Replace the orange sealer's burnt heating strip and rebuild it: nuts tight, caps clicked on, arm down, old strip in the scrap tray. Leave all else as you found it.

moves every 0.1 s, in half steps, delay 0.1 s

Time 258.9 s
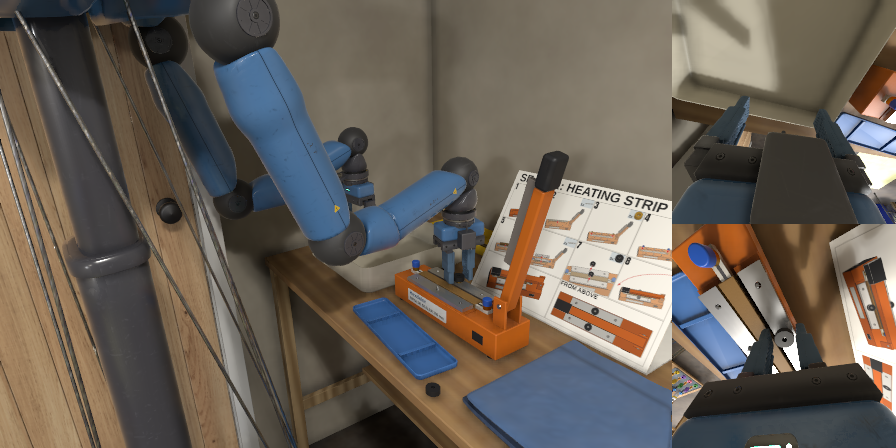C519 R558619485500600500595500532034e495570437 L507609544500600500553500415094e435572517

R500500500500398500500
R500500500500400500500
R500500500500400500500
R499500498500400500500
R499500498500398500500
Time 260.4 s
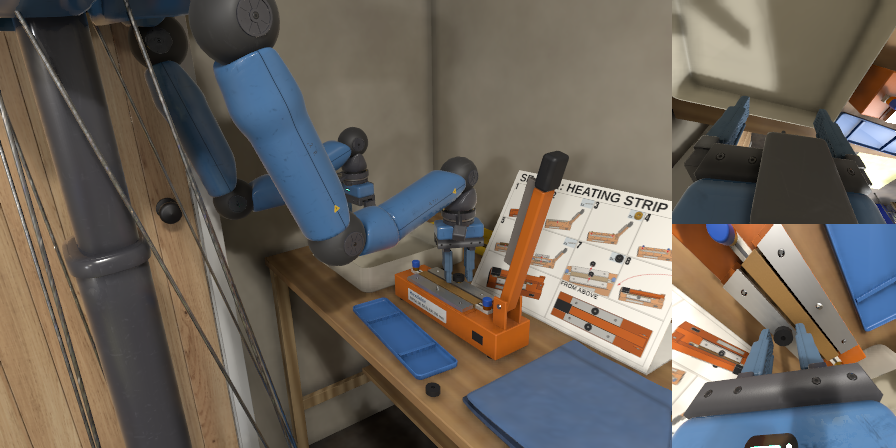C519 R558619485500600500400500493034e495570437 L507609544500600500553500415094e435572517

R500500500500400500500
R500500500500400500500
R500498500500398500500
R500498500500400500500
R500500500500400500500
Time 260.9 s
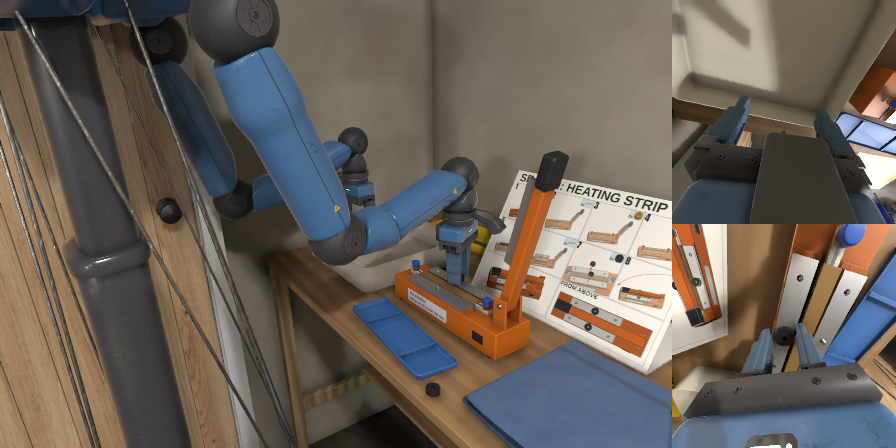C519 R558619485500600500449500414034e495570437 L507609544500600500553500415094e435572517

R499500498500398500500
R499500498500402500500
R500500500500420500500
R498498501500444500500
R498498501500470500500
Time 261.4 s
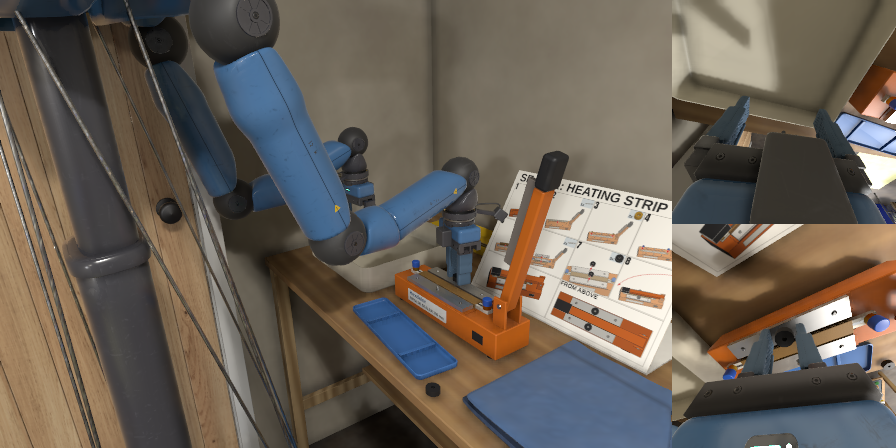C519 R558619485500600500530500405034e495570437 L507609544500600500553500415094e435572517

hold
hold
hold
R500500500500500500481
hold
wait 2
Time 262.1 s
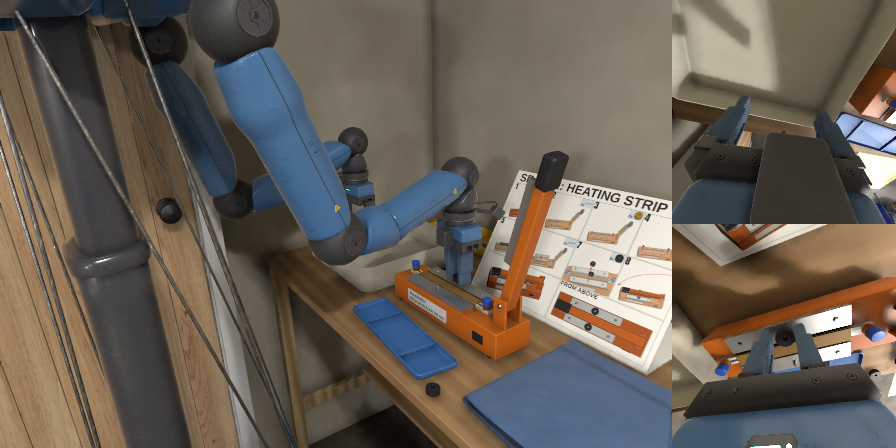C519 R558619485500600500538500408034e495570437 L507609544500600500553500415094e435572517

hold
hold
R501498502502512499500
R501498502502532499500
R501498502502558499500
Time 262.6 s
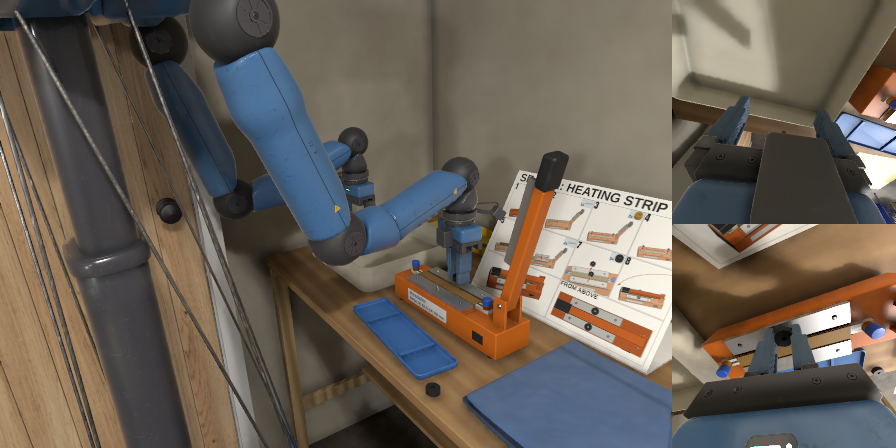C519 R558619485500600500532500405023e495570437 L507609544500600500553500415094e435572517

R499500503502582499500
R499500503502596499500
R501500502502600499500
R501500502500602500500
R500500500500602500500
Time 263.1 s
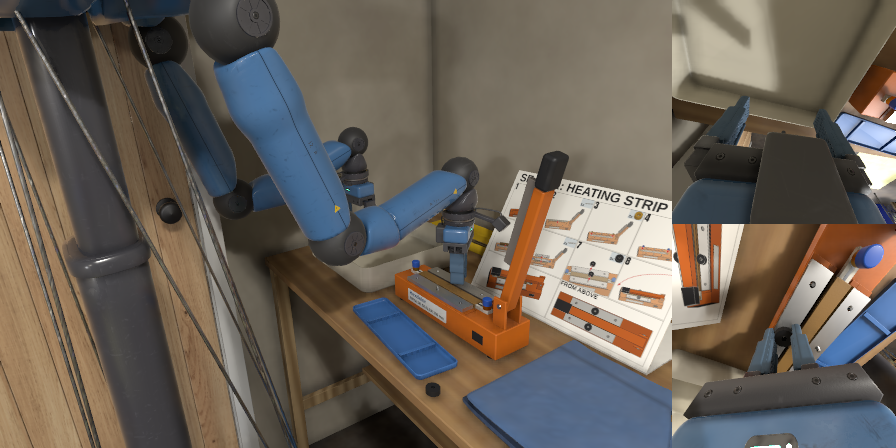C519 R558619485500600500452500412023e495570437 L507609544500600500553500415094e435572517

R500500500500600500500
R500500500500600500500
R498500501500602500500
R498498501500602500500
R498498501500600500500
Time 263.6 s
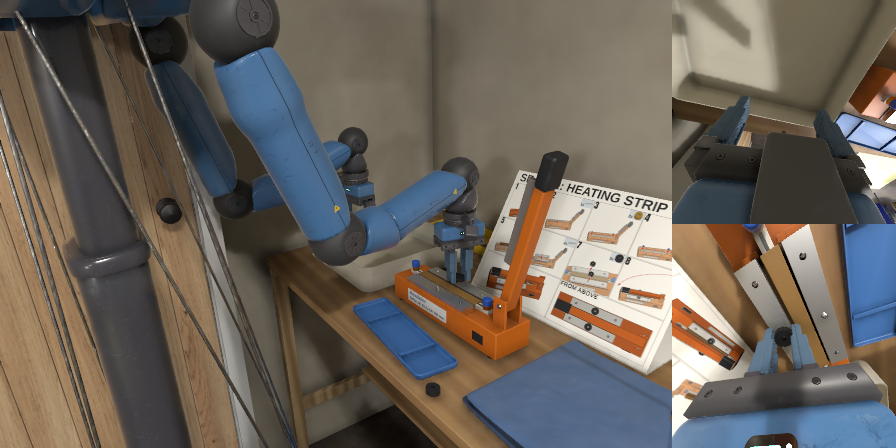C519 R558619485500600500401500489023e495570437 L507609544500600500553500415094e435572517

R498500501500600500500
R498500501500602500500
R498500501500602500500
R498500501500600500500
R498500501500600500500
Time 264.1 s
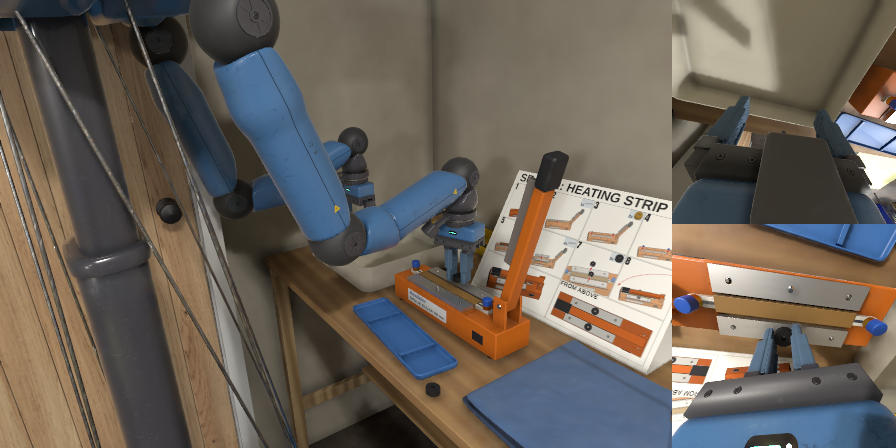C519 R558619485500600500434500575023e495570437 L507609544500600500553500415094e435572517

R498500501500602500500
R498500501500602500500
R498500501500600500500
R498498501500600500500
R498498501500602500500
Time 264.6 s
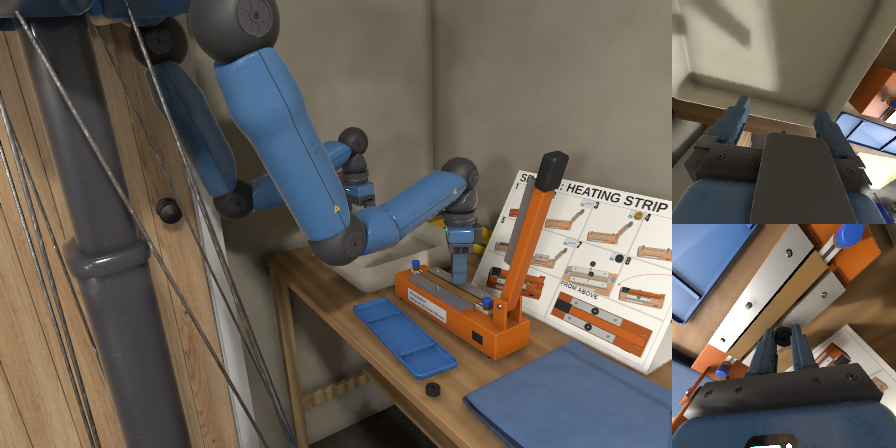C519 R558619485500600500523500597023e495570437 L507609544500600500553500415094e435572517

R498500501500602500500
R498500501501600502500
R498500501500600500500
R499500503500602500500
R499500503500602500500
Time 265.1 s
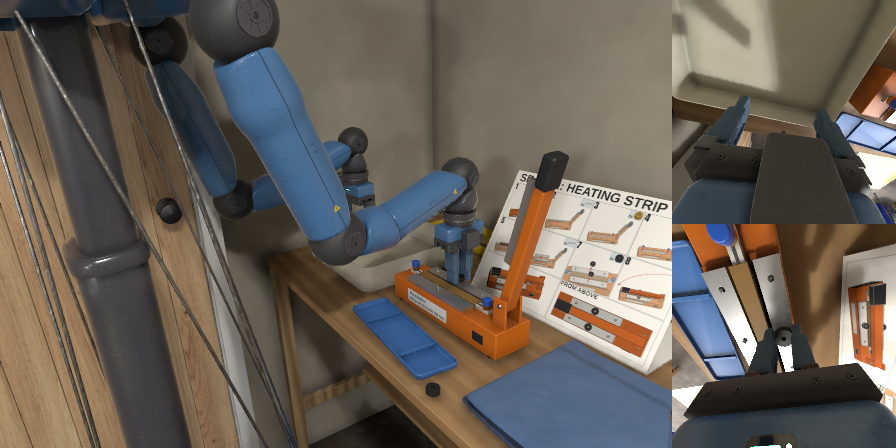C519 R558620485500600500593500537023e495570437 L507609544500600500553500415094e435572517

R499500503500600500500
R499500503502600499500
R499500503502590499500
R499498503500570500500
R499498503500544500514
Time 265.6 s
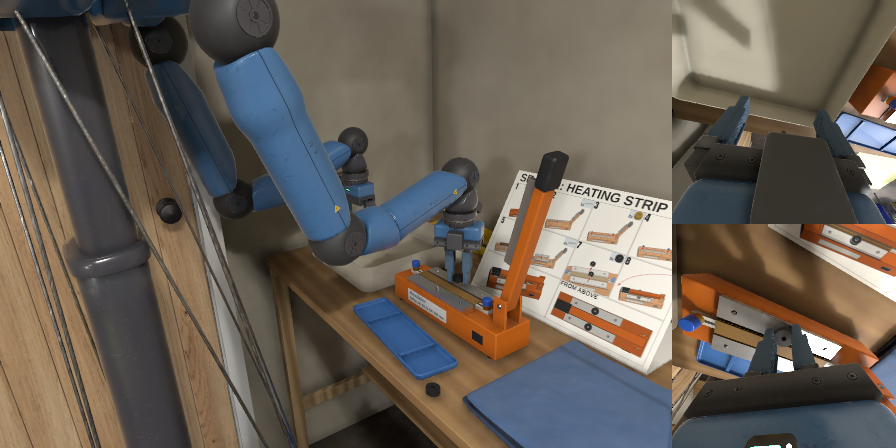C519 R558620485500600500587500450023e495570437 L507609544500600500553500415094e435572517

R499498503500518500511
hold
R500500500500500500500
R500500500
hold
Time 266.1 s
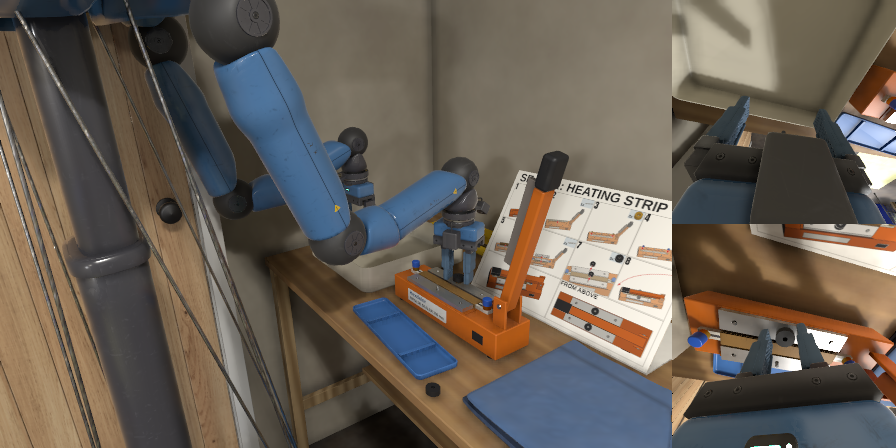C519 R558620485500600500579500439034e495570437 L507609544500600500553500415094e435572517

R499500498500488500500
R499500498500468500500
R500500500500442500500
R500498500500418500500
R500498500500404500500
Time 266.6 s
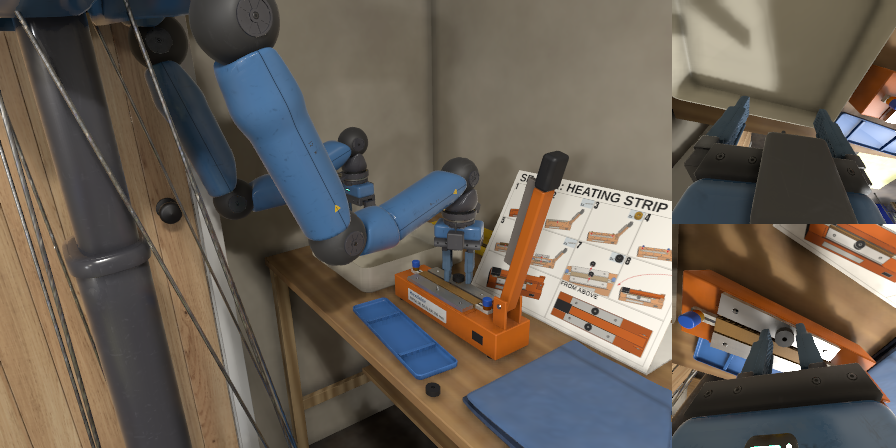C519 R558620485500600500595500468034e495570437 L507609544500600500553500415094e435572517

R500500500500400500500
R500500500500400500500
R500500500500400500500
R500500500500398500500
R499500498500398500500
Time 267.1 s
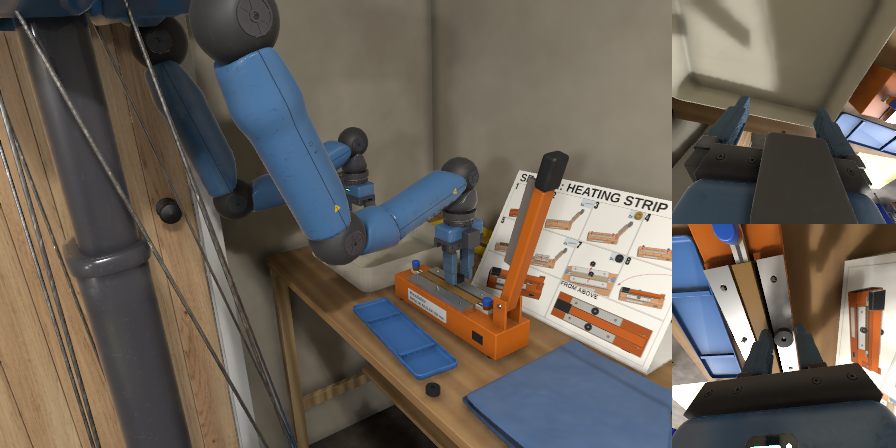C519 R558620485500600500582500558034e495570437 L507609544500600500553500415094e435572517

R499498498500400500500
R500498500500400500500
R500500500500398500500
R500500500500398500500
R500500500500400500500
